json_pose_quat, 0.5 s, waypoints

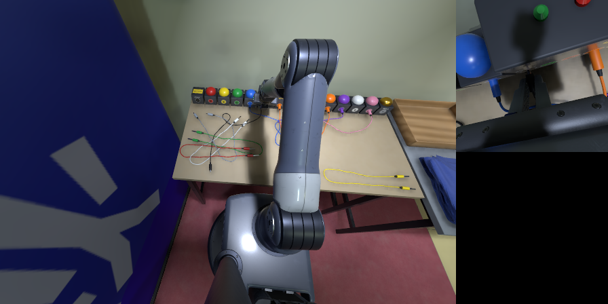R 666 35 37, 41 1 -91, 0 -100 -1, 12. Base. Head 5 62. Camera 5 159 729, 47 4 -88, 9 -100 0
{"arm": {"position": [0.666, 0.035, 0.037], "rotation": [0.005, -0.977, 0.002, -0.211], "gripper": 0.012}, "base": [0.000, 0.000, 0.000], "head": [0.087, 1.080]}

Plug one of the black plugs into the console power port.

{"arm": {"position": [0.683, 0.035, 0.039], "rotation": [0.005, -0.975, 0.003, -0.222], "gripper": 0.000}}
